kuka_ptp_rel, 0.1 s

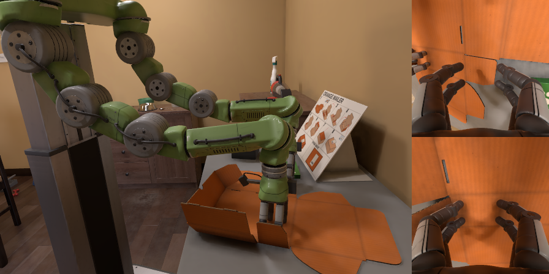R joints -13 32 17 46 142 116 66, 613 -73 817, 1 0 -100, 3 100 0, 59, tips 19 -37 146, 18 37 146, -18 38 147, -18 -39 146. L joints 9 30 23 38 65 -117 -59, 617 172 830, -1 -43 -90, 2 90 -43, 59, tips 18 37 146, 18 -38 146, -18 -38 147, -18 38 147. Torso joints 717. Base. Camera 685 -691 1255, -36 89 -29, 93 35 -7

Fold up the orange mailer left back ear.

R: GRIP(61.6)
L: PTP_REL {A1 -0.24, A2 0.01, A3 -0.03, A4 0.00, A5 -0.08, A6 0.18, A7 0.12}
L: GRIP(60.1)
